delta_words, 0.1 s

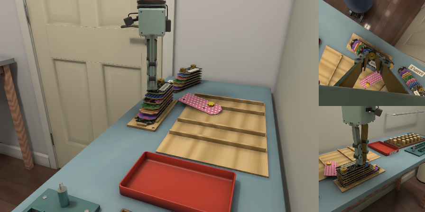R -24 269 815, 0 100 0, -6 0 100, 27. Camera 1302, 0 41 91, 100 -1 0

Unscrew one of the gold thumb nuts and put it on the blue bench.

R right 0 ccw 21 close 10
